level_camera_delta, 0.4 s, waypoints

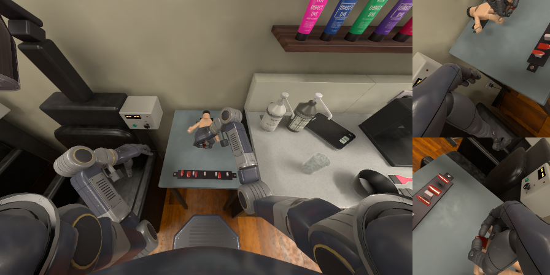R -14 601 372, 1 100 0, -100 1 2, 1, tips 23 33 107, 19 55 108, 7 44 70, -10 41 62, -22 40 56. L -285 549 257, 0 100 0, -50 0 -86, 96, tips 15 12 123, 21 -106 124, 4 -106 125, -12 -107 122, -28 -104 102. Base. Head 0 54. Camera 663, 0 81 58, 100 0 0

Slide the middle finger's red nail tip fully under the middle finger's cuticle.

R501501497500501500499t494503498i501495497m500500500r500500500l500500500 L500501502500500500500 B501500500 E500500
